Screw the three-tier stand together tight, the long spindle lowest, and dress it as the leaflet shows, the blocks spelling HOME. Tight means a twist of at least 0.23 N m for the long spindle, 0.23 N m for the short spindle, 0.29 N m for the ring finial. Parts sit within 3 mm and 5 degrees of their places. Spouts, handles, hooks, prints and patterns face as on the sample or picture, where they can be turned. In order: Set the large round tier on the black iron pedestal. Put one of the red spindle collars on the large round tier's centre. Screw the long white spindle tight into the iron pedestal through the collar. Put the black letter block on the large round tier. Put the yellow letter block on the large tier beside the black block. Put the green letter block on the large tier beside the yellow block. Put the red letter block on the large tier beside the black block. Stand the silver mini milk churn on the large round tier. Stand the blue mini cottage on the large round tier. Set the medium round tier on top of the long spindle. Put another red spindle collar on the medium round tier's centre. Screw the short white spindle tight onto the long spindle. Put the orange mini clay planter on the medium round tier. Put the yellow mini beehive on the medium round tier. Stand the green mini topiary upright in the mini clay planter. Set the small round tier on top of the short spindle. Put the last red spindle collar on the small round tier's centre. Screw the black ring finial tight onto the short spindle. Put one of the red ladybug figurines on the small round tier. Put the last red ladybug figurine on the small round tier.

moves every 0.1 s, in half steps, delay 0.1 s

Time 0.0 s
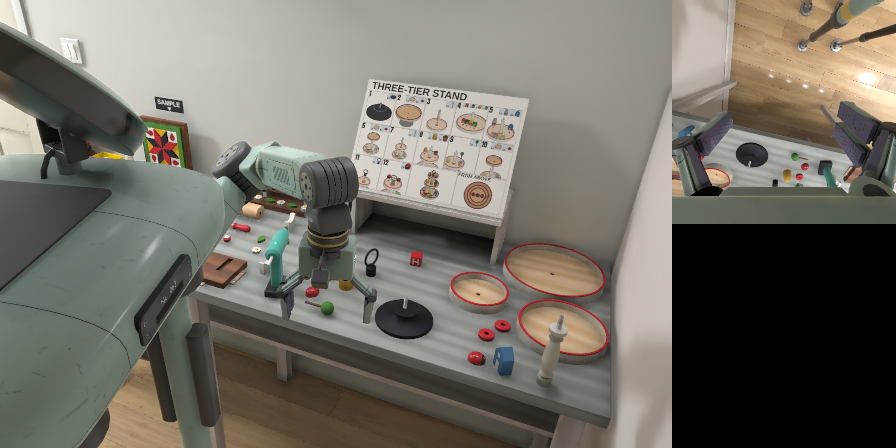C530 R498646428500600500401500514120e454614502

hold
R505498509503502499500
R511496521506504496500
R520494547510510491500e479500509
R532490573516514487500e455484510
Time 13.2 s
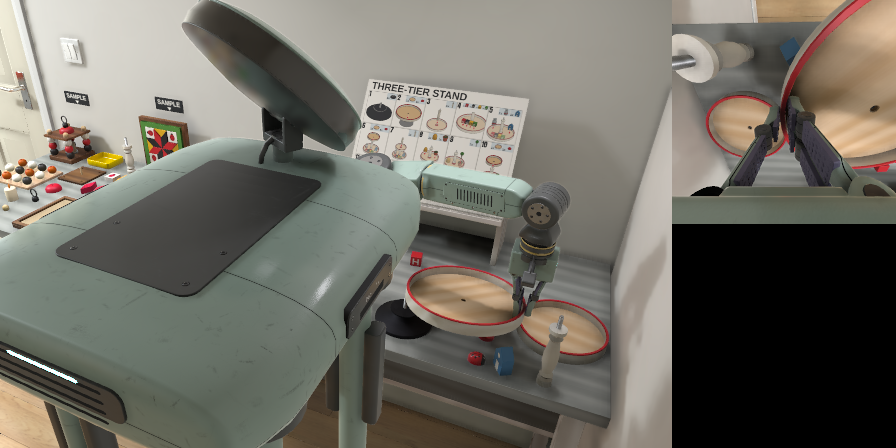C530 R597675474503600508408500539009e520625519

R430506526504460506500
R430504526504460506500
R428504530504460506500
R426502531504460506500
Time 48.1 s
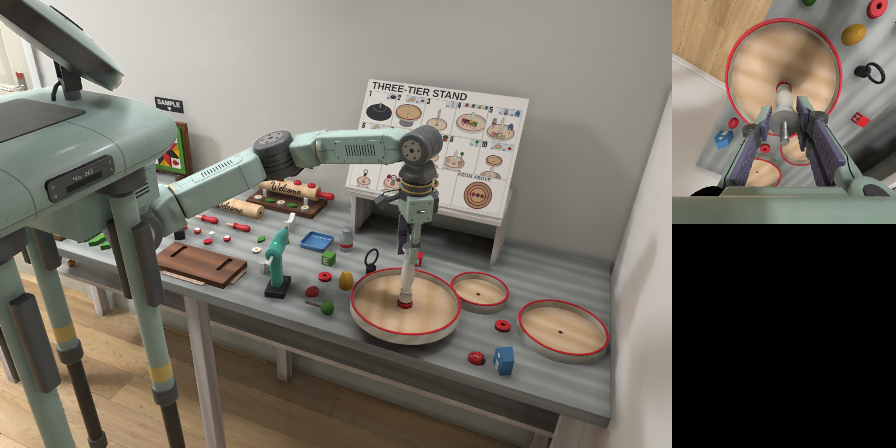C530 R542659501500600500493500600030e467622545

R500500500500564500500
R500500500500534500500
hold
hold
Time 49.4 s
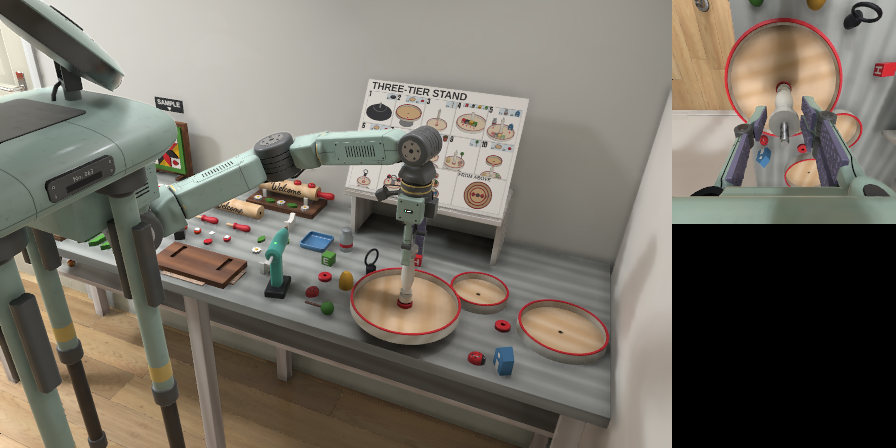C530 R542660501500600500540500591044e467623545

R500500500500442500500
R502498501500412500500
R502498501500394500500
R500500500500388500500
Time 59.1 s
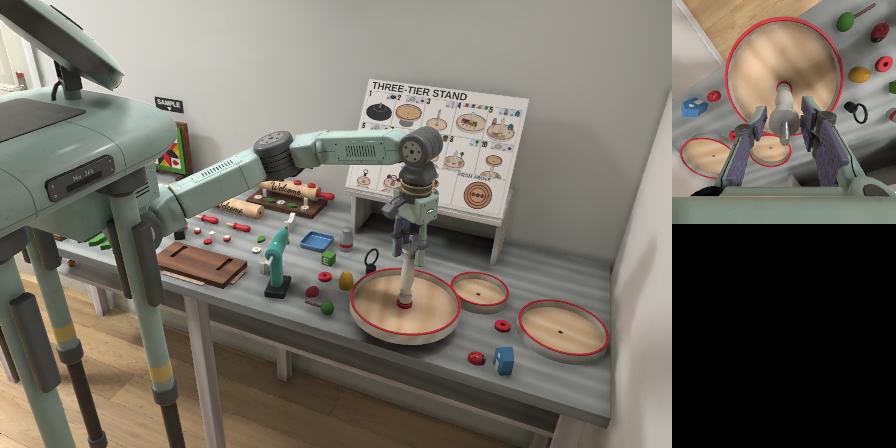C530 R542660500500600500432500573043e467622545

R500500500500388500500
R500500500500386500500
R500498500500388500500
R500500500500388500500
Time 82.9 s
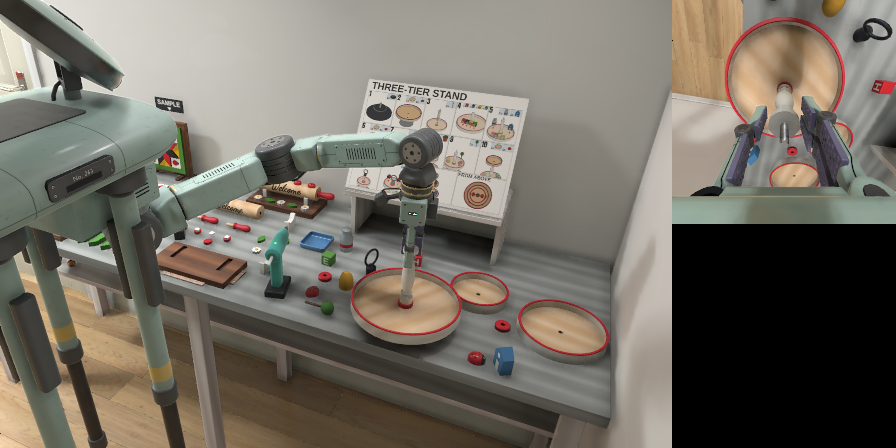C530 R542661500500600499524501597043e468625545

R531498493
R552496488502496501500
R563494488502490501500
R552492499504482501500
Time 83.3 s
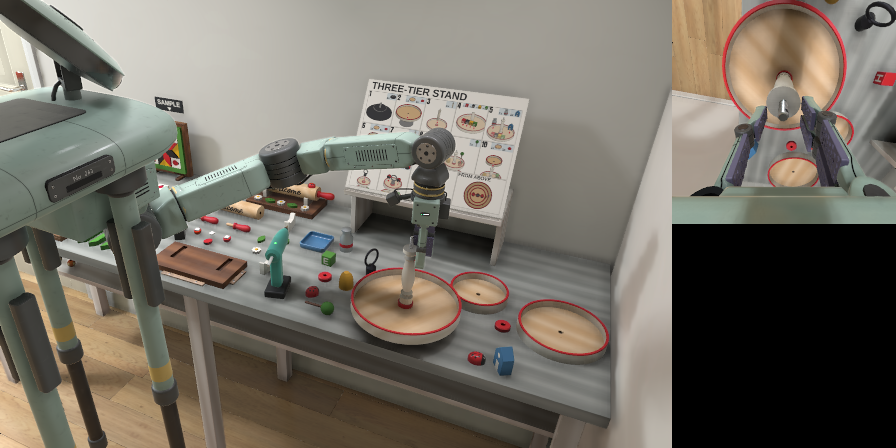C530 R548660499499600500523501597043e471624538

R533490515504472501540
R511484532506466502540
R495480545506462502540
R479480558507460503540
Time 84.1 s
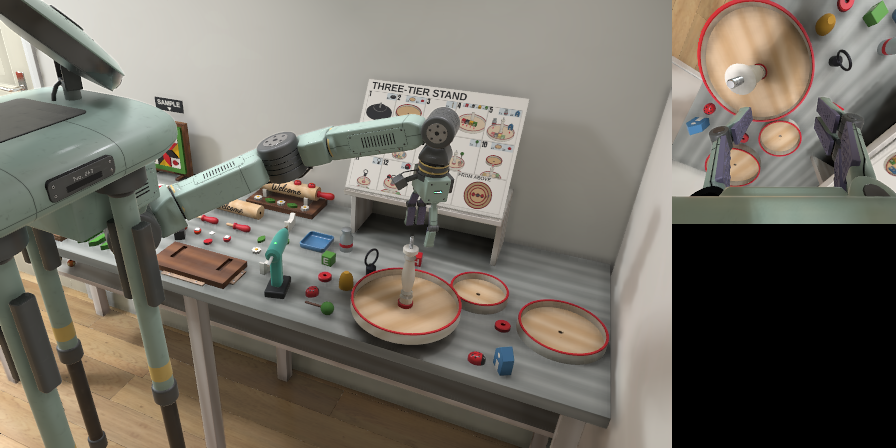C530 R549653516494600505474493596084e471620536

R443478581507462505500
R440478577507462503500e448478566
R435480578507462503500e441468563
R429484577507460503500
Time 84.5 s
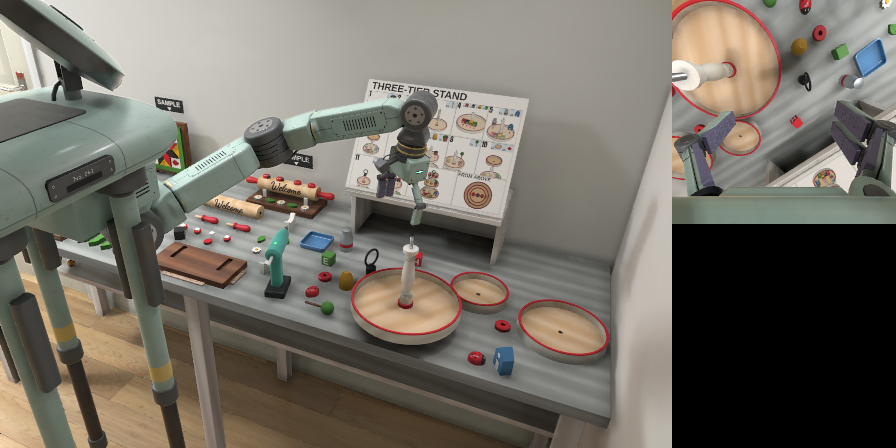C530 R539649531491599508452489587115e462616550

R428486573507460503500
R427490570510462502500
R424492567510462502500
R422494562508462501500
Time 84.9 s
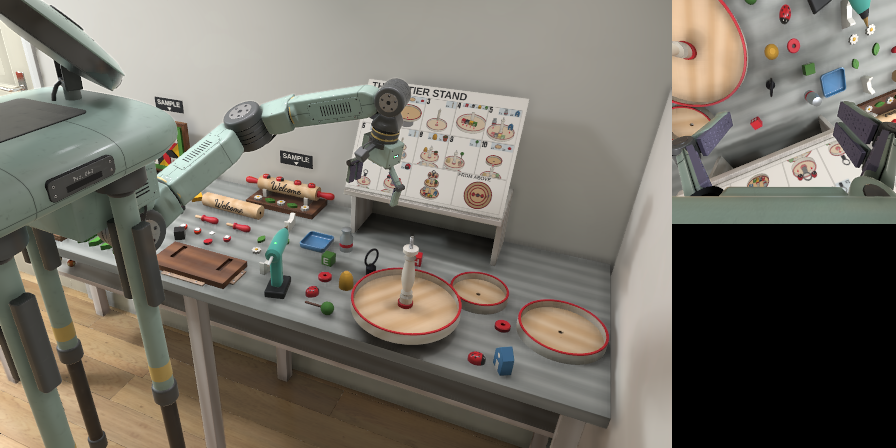C530 R524646546488599511430483569120e448611563

R421496559508462501500
R418500556510462502500
R414502554510462502500
R409506550510462502500
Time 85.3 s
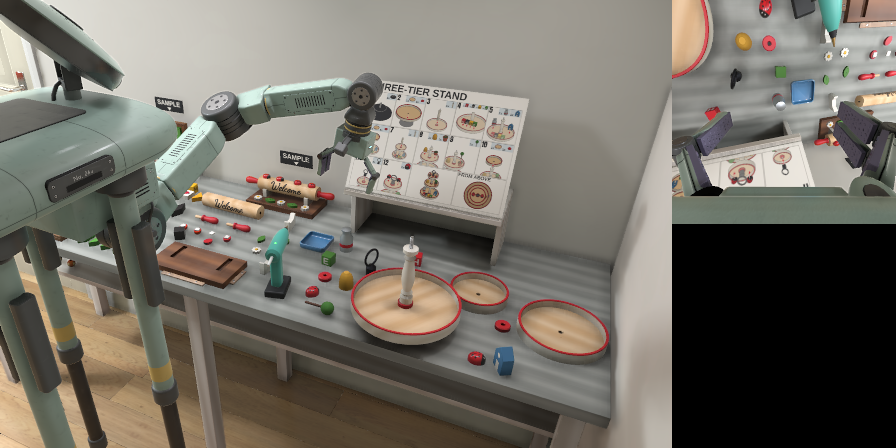C530 R505646560484598514412479543120e433609573

R408508548511462500500
R406512547511462500500
R407512545511464500500
R405514545513462501500
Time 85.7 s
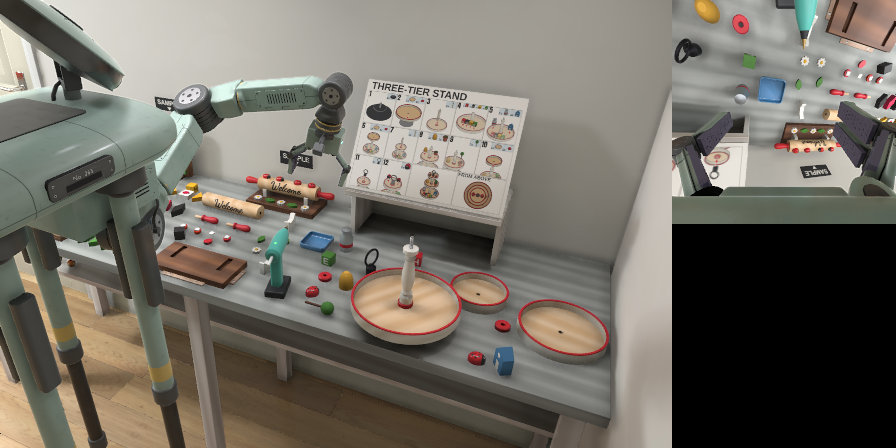C530 R486648570480597517404478516120e415606580

R405514545513462499500
R407514545511464498500
R406516547511462498500e406490498
R409518546513462499500e415502499
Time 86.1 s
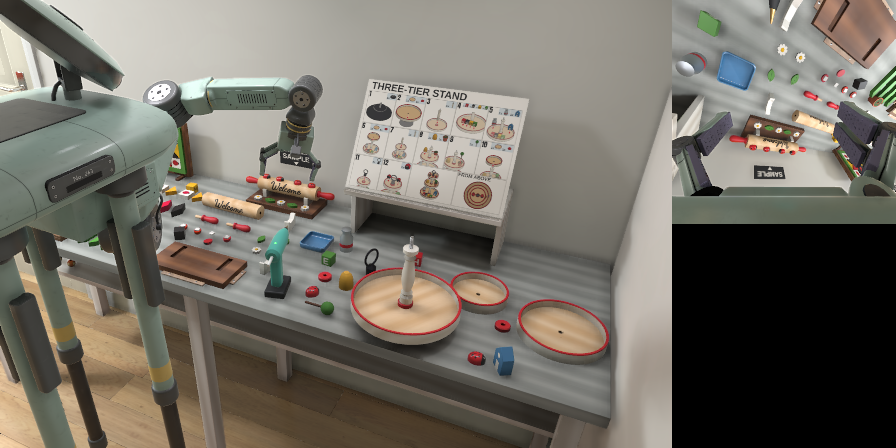C530 R467650580477595520403479489120e395605583

R406518547513462499500e415512499
R408520548513464499500
R406520549514464497500
R409522546516464498500
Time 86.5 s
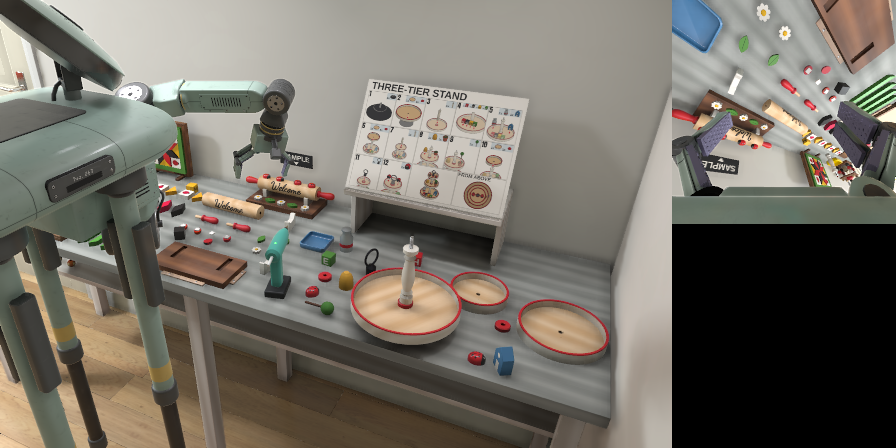C530 R448654590473594523409483461120e377606582

R408522548516464498500
R410524549516464498500
R409524550517464496500
R413526547517464496500
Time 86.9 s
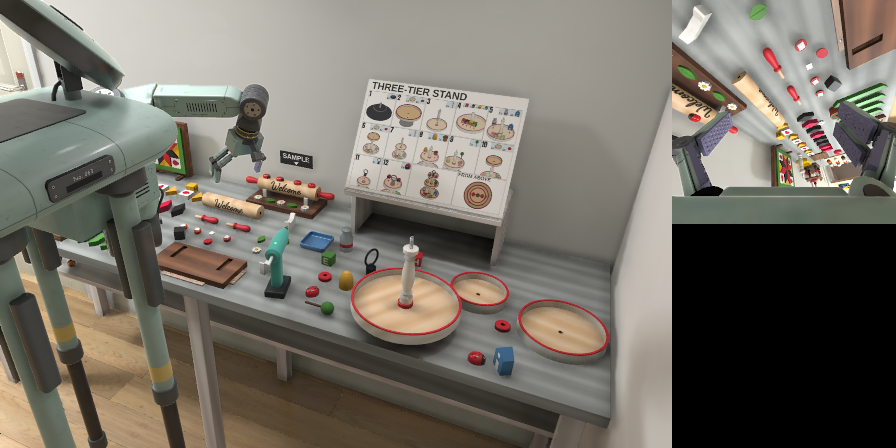C530 R429659600470592526422492438120e359607578

R410528549517464496500
R418528545517466494500
R421530542517466494500
R432532536515470495500
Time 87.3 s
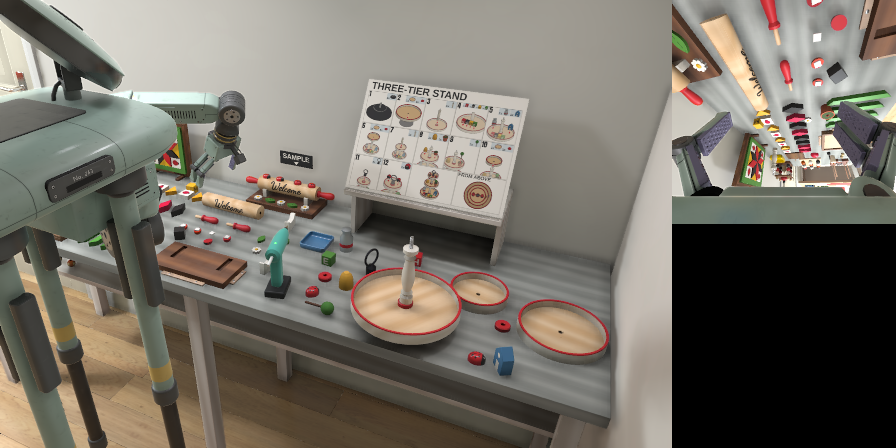C530 R412665609467590529440503420120e346610572

R446530528512474496500
R469524518510482497500
R484520509507488498500
R495510502
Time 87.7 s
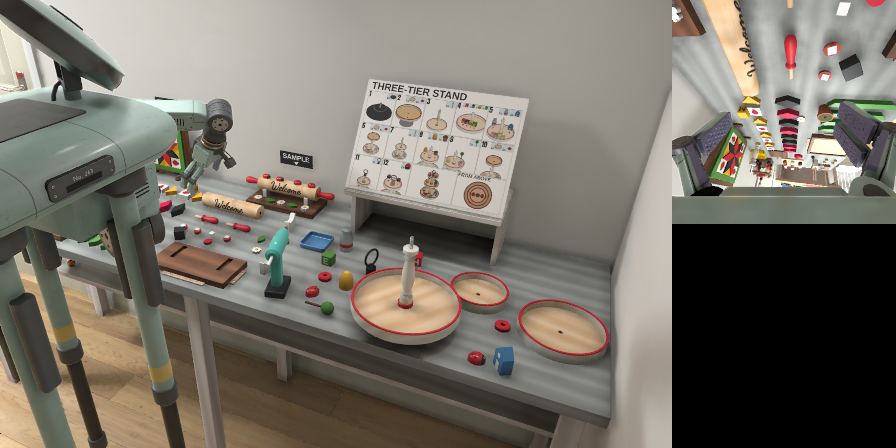C530 R402670615464589530454511412120e338613568

hold
hold
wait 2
R498502495498504499460
R495504490494508500460
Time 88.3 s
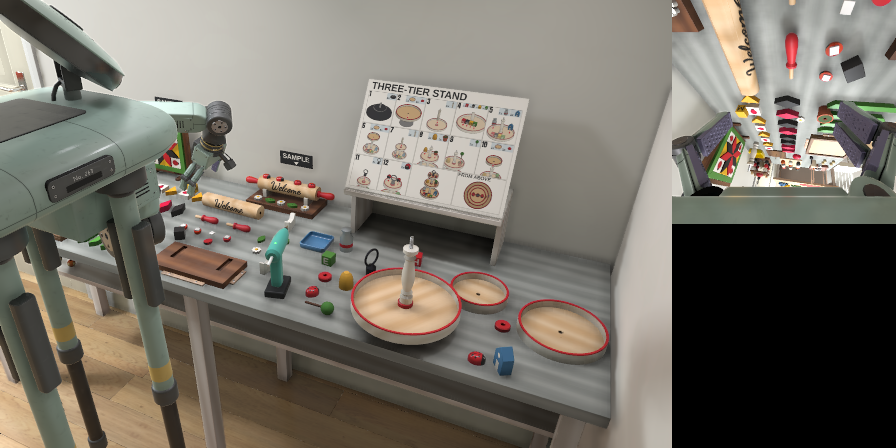C530 R401672615464588530455512411120e338613568

R490508481488516497460
R487510473484524496460
R483514467481528495460
R481514467478530496460
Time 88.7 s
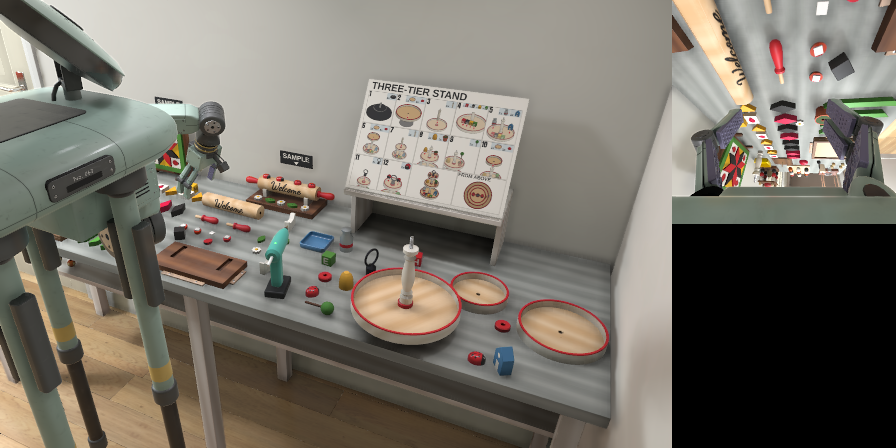C530 R399673610470591527444506417096e334615565

R483516467478530496460
R485516468481532495465
R483520466481532493500
R483520467481532493500
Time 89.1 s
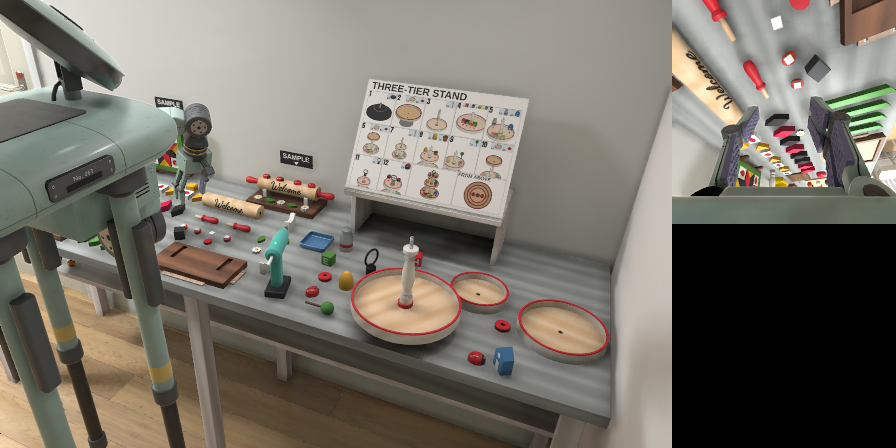C530 R396677603478596519427497432059e326621560

R483522467483532493500e467522468
R485522468484532492500e470510462
R483524467484532492500e470510460
R485524468485534490500
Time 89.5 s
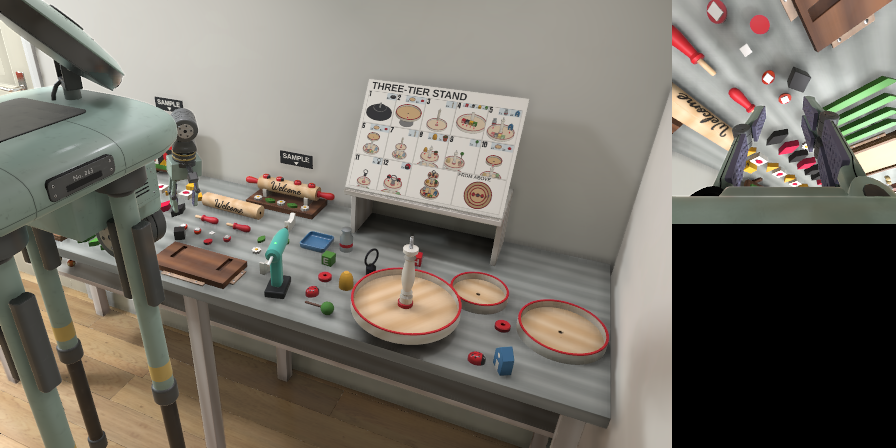C530 R392681597487598512413494451047e319625553

R486524471485532490500
R487524473487532489500
R489522479488528491500
R492520482490524492500
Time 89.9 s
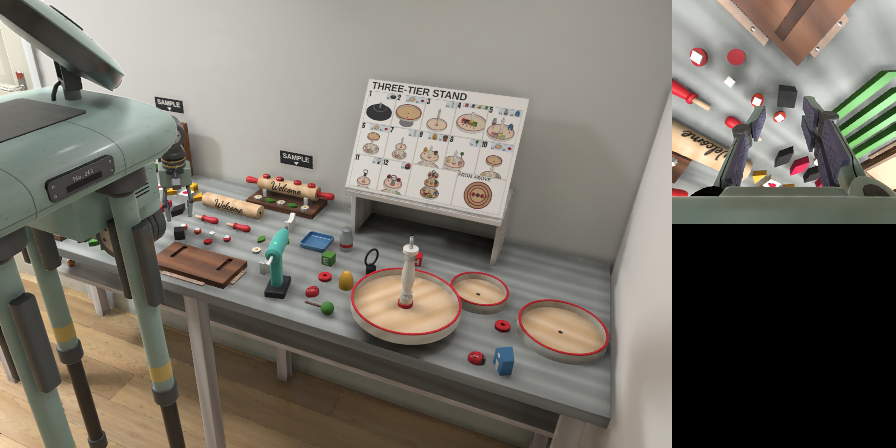C530 R389686591496600504404498473047e313632546

R494514489493516495500
R496510494497510497500
hold
hold
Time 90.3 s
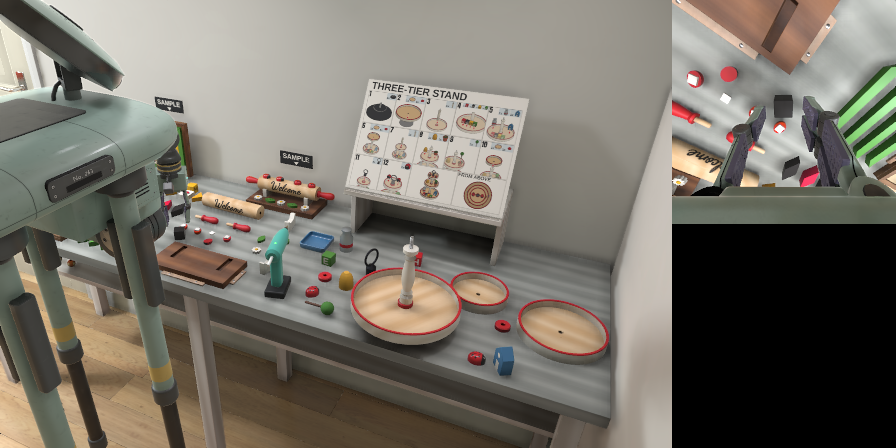C530 R388689589500600500402500483047e311637543

hold
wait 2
R502512501
R502528501498500499500
R502546501
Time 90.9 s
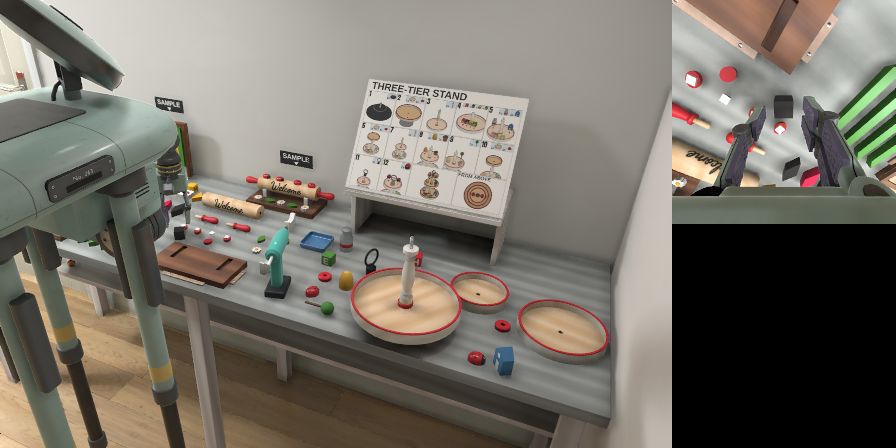C530 R388690589500600500401500483047e311638543

R500552500
R501546498
R501530498
R500516500
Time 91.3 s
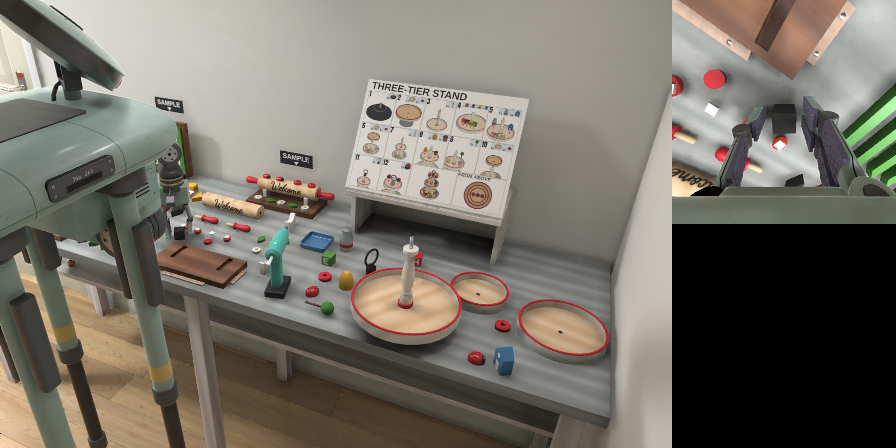C530 R388700589500600499401500483047e310643544

hold
hold
R500498500500500500479
hold
hold
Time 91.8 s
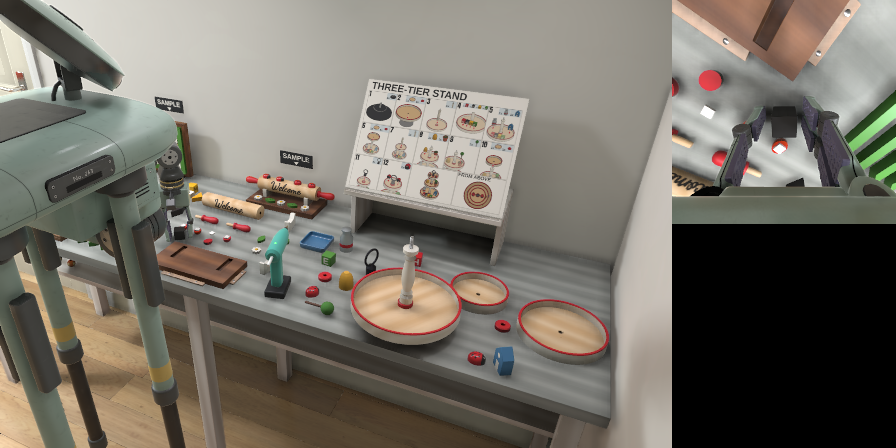C530 R388701589500600499401500483047e310644544

hold
hold
hold
hold
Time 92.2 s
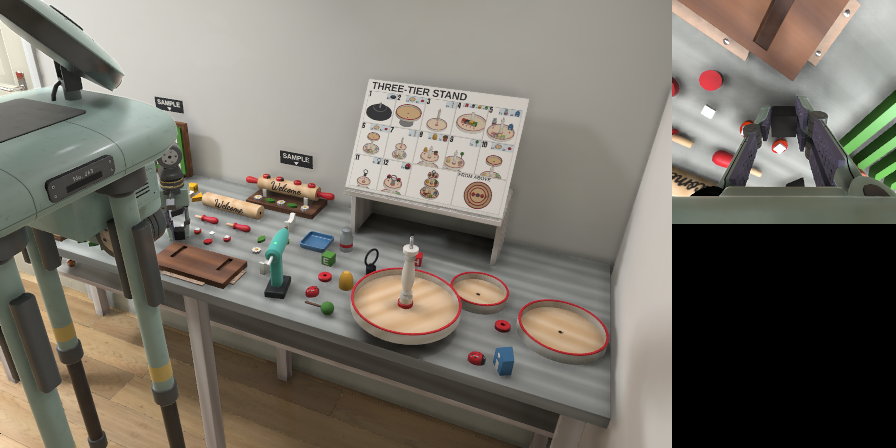C530 R388701589500600499401500483029e310643544

R500500500500500500496
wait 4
R500486500
R500468500500498500500
R506444496500496500500
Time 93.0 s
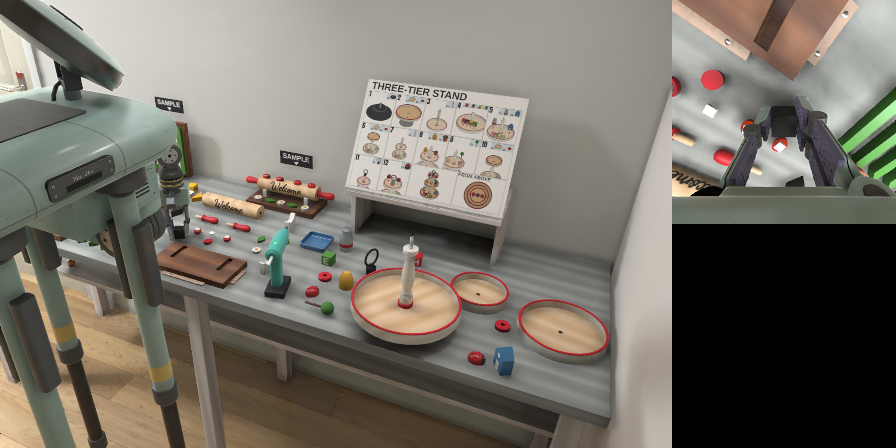C530 R388699589500600499401500483029e310643544

R515432489500492500500
R536426473500488500500
R557430460500484500500
R574440447500484500500
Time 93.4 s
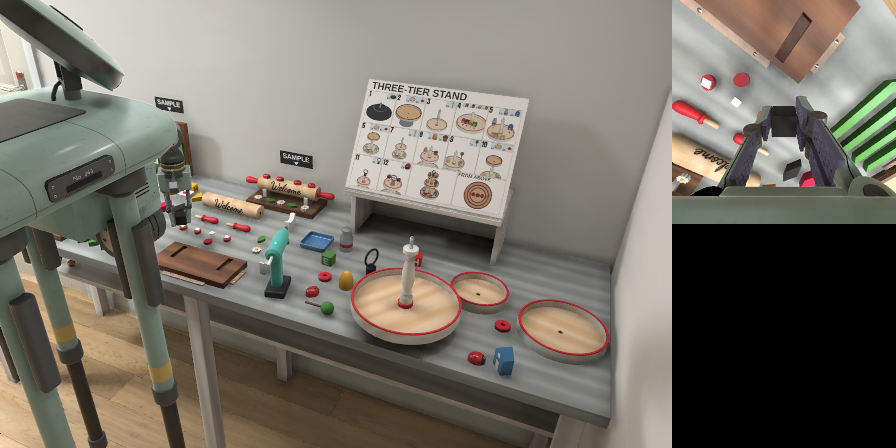C530 R393685585500600500403500476029e312636545

R583446442498484499500
R587454437498482499500
R586458439498482499500
R589462436499484497500
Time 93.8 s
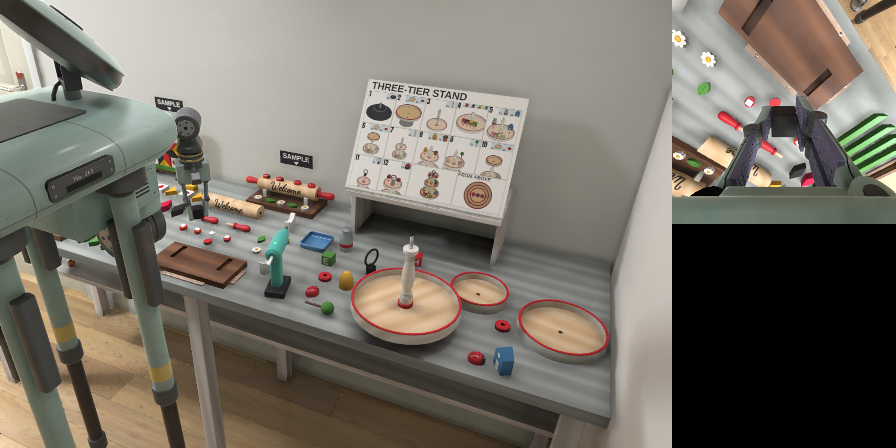C530 R410675573500600500407500465029e320624554

R590464434499484497500e575450555
R590466434499484497500e584468565
R592468435498484499500e599484577
R592472435500484500500e611492578
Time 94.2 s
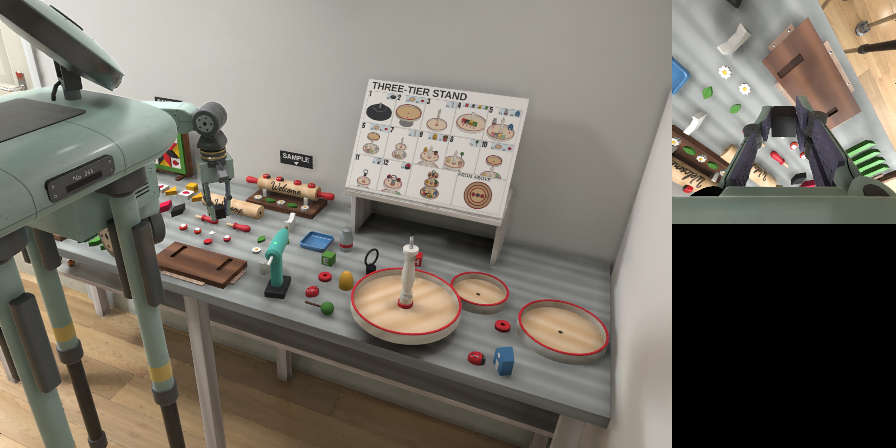C530 R428667560500600500411500454029e336613566

R593476433501484498500e626504577
R593478431501484498500e632498564
R592482431501484498500e637494550
R592486431501484498500e643492535
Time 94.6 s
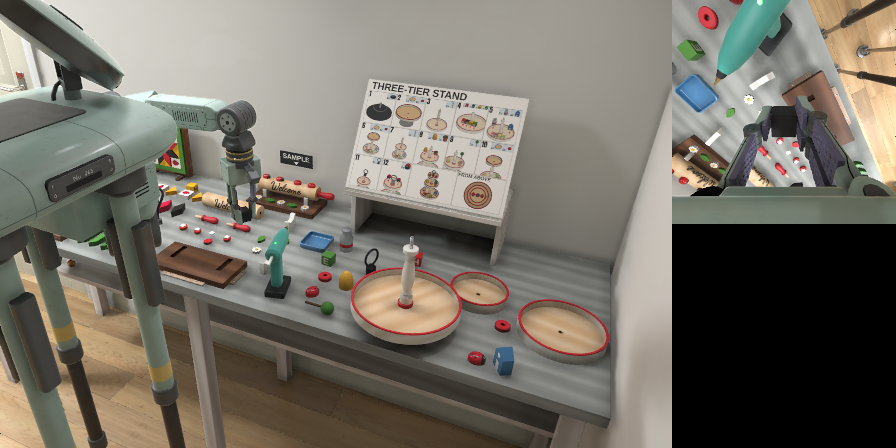C530 R447662546500600501417500444029e361612580

R592490431501484498500e641496523
R594494429501484498500e649502513
R593498431501484496500e645510503
R593502433501484496500e639510490
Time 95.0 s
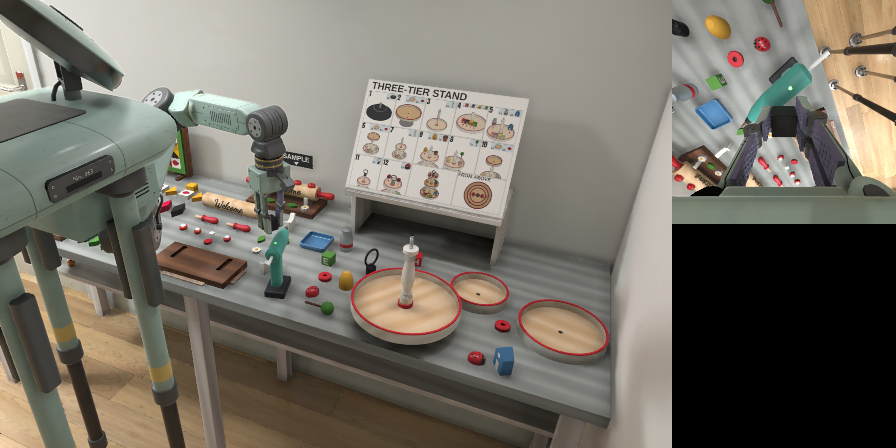C530 R466660531500600502424501435029e391610585

R595504434501484498500e627500477
R596508435501484498500e628512470
R594510436499484497500e615512464
R595514438499484497500e604504455
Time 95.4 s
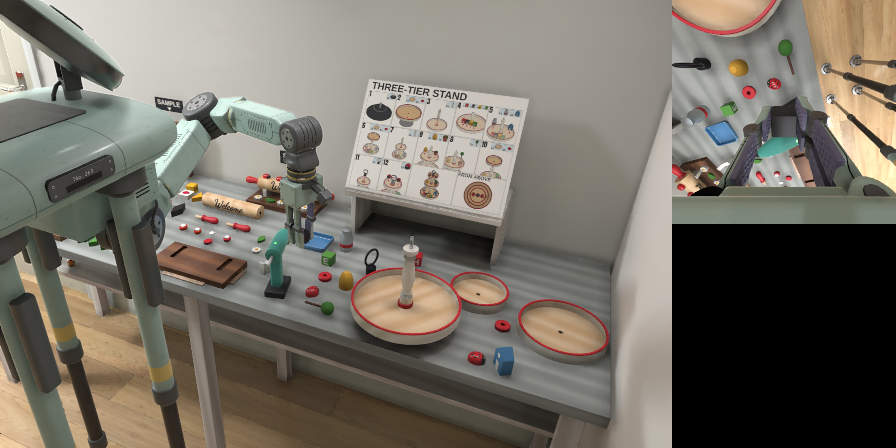C530 R485661517500600503432502427029e419611581

R597516439499484497500
R597518439499484497500
R598518442499484497500
R597522444499484497500
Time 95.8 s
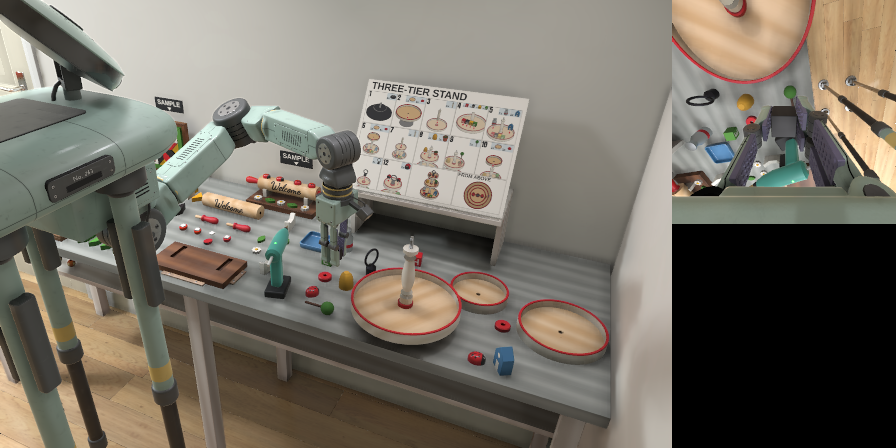C530 R504664504500600503441502420029e440611570

R597528444497484497500
R595536445497484497500
R591542450496484499500
R574550458499484497500
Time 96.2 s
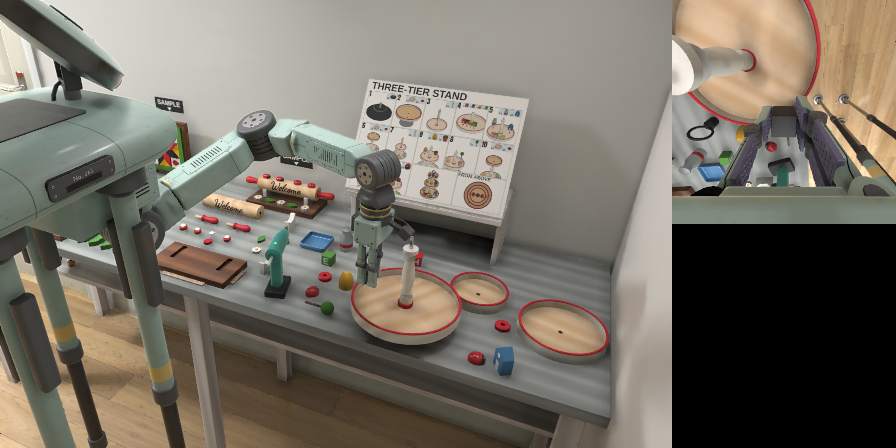C530 R523670492500600501450501413029e457614556

R554554472499486497500
R531544486499490497500
R514532497498494499500
R506518502
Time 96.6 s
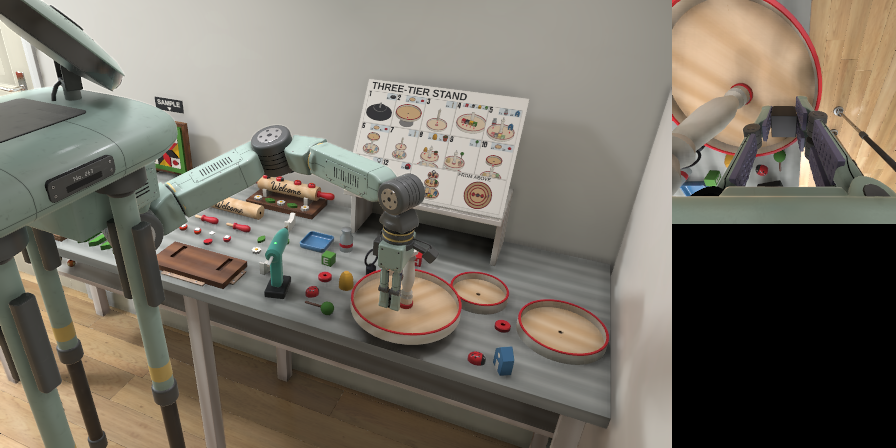C530 R533679486500600500458500409029e466620546

hold
hold
R499500502
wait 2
R500510500
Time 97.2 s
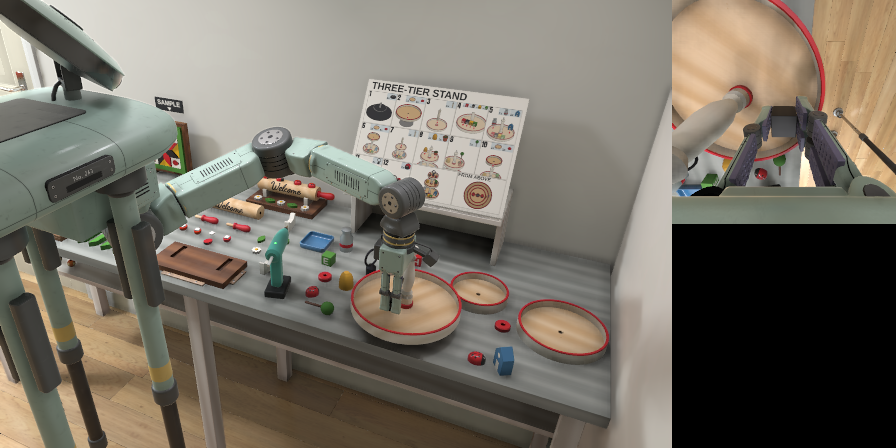C530 R533681486500600500458500409029e466621547

R502520501502500501500
R502532501
R501534498
R498530499
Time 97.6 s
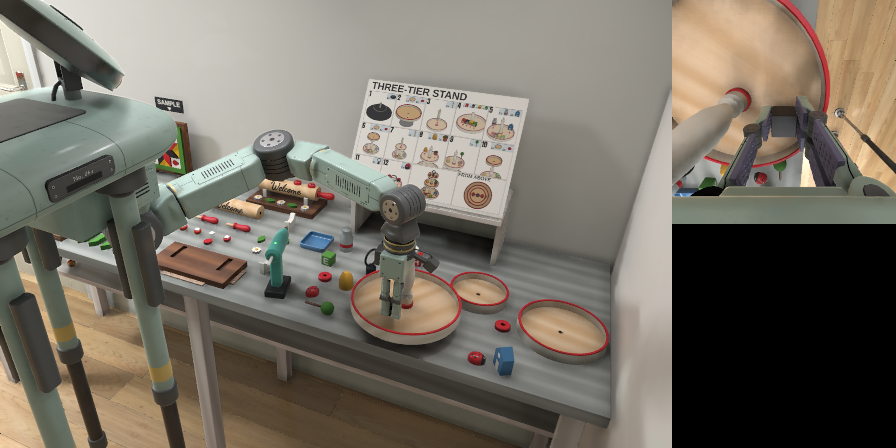C530 R534686486500600501458500409029e467623546

R500522500
R500512500
R500506500500500500510
R500500500500500500508
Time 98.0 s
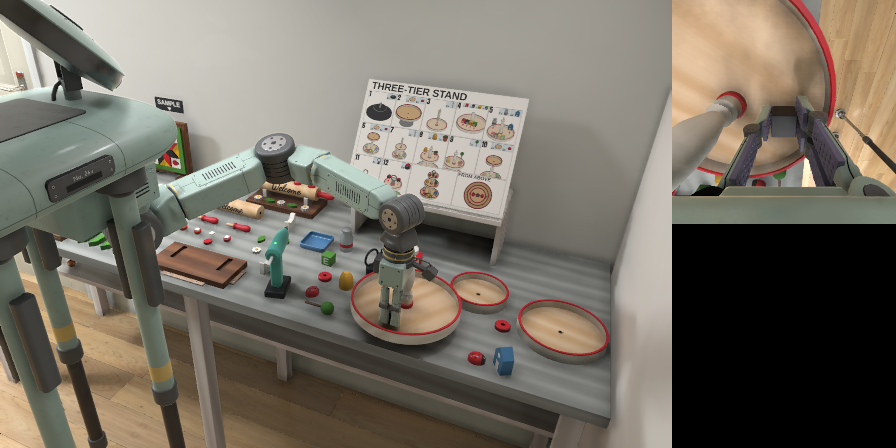C530 R533690486500600501458500409029e467625547

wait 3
R500500500
hold
hold
R500484500
R500468500500498500500
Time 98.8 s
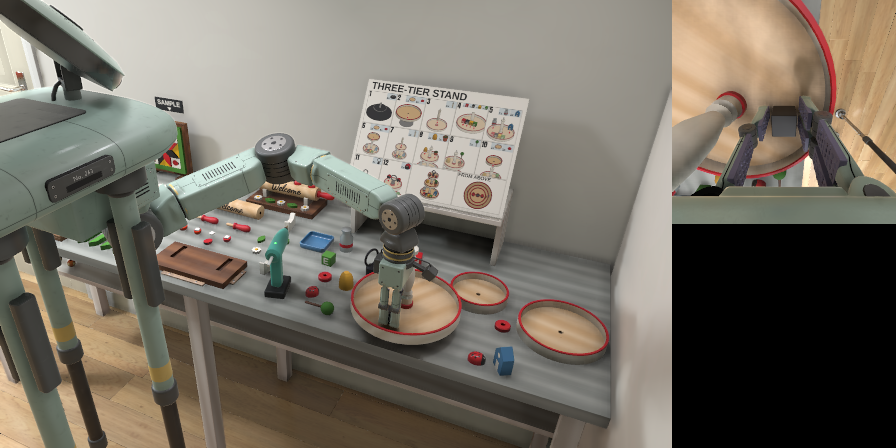C530 R533690486500600501458500409037e467625547

R495448502500496500500
R486440509500492500500
R465438525500486500500
R442446539500480500510
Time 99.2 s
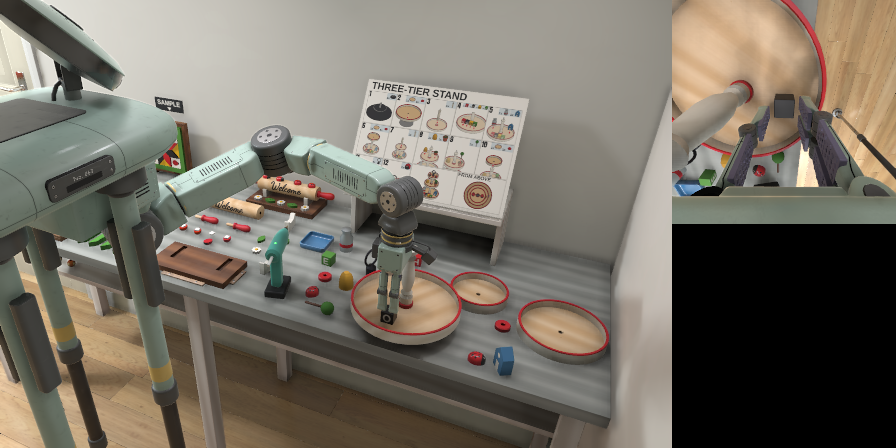C530 R532679487500600500462500407037e465620547

R422456551499478502500e441482567
R411464557499476502500e438502577
R407470562499476502500
R406472564502478501500
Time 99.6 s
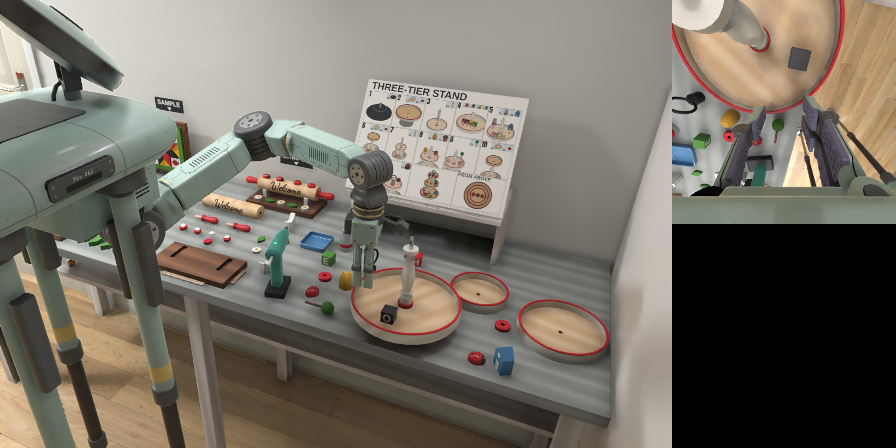C530 R516670498500600500477500403047e454616560

R404476563501478503500
R404480563499478502500
R405482568499478502500
R407484569499478502500
